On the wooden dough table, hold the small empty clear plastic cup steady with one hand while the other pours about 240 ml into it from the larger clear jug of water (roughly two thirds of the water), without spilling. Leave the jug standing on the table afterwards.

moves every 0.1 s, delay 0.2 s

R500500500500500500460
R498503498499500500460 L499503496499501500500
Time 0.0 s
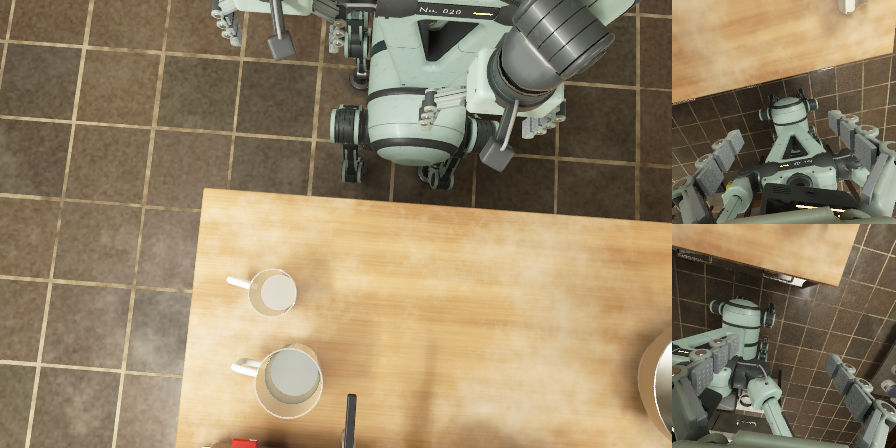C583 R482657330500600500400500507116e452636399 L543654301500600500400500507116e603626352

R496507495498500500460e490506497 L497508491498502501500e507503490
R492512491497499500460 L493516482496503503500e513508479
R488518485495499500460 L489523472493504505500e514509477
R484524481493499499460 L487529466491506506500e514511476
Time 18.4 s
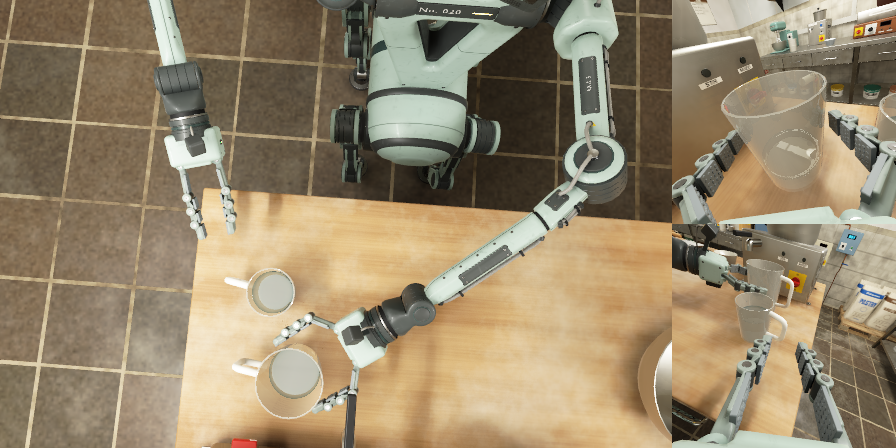C583 R447714276518539410402500481038e419685415 L482720213417523449448500585116e599687295

L536485522
L535485521
L530486519
L521490514
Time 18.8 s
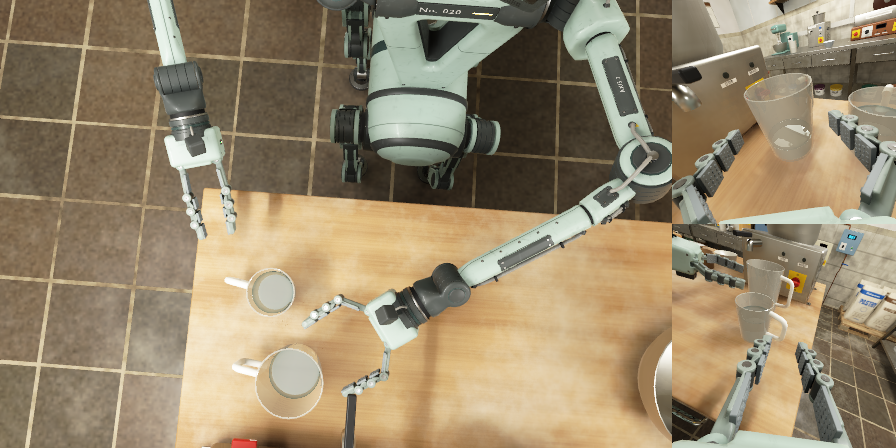C583 R447714276518539410402500481038e419686415 L496715221417522449447501585116e619687296

L513493509
L506498504
L502499501
hold
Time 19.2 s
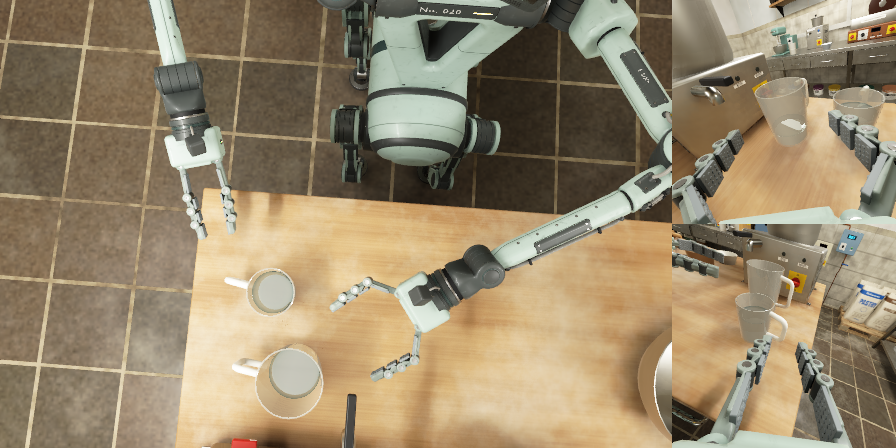C583 R447714276518539410402500481038e419686415 L506710227417522449448501585116e631683299

hold
hold
hold
hold
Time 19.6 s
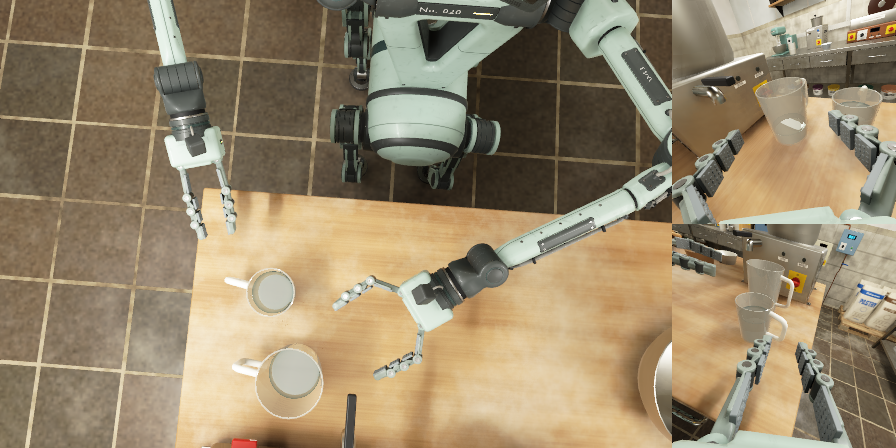C583 R447714276518539410402500481038e419685415 L507709228417522449448501585116e631683300

hold
hold
hold
hold
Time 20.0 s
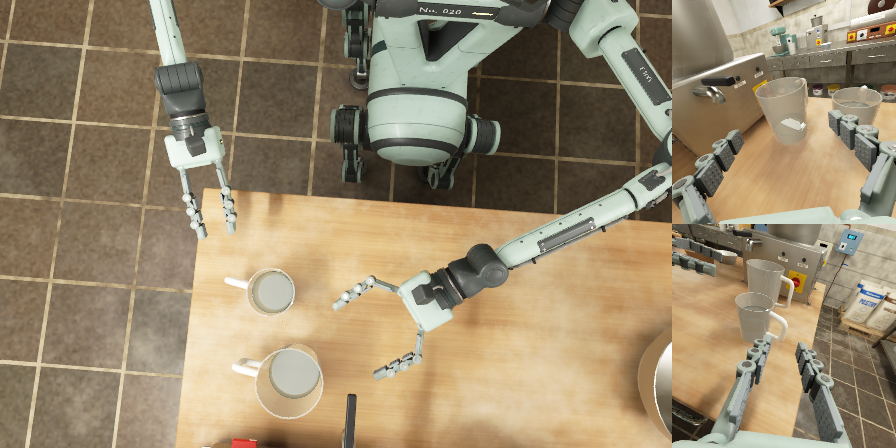C583 R447714276518539410402500481038e419685415 L507709228417522449448501585116e631683300

hold
hold
hold
hold
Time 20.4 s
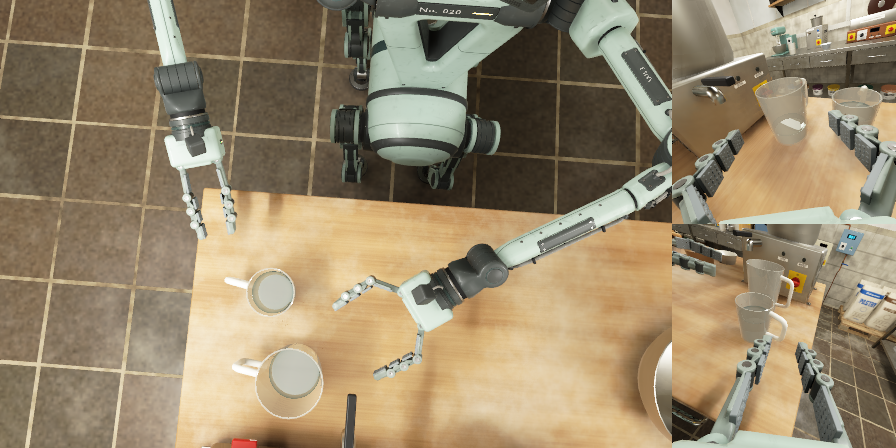C583 R447714276518539410402500481038e419685415 L507709228417522449448501585116e631683300

hold
hold
hold
hold
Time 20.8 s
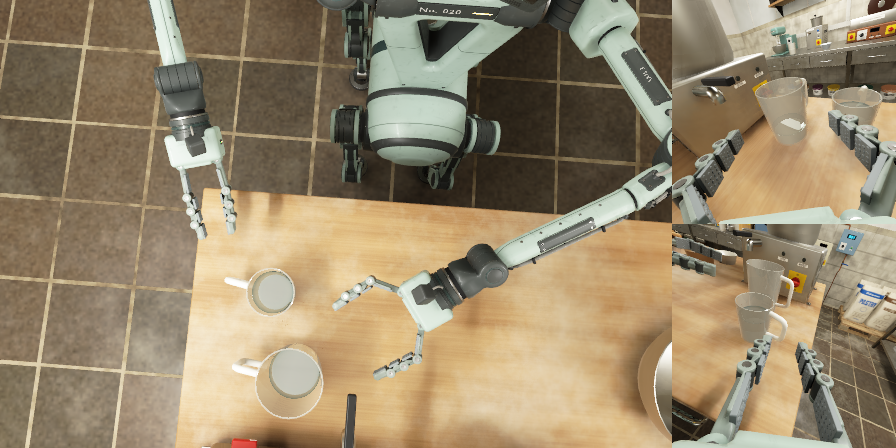C583 R447714276518539410402500481038e419685415 L507709228417522449448501585116e631683300

done
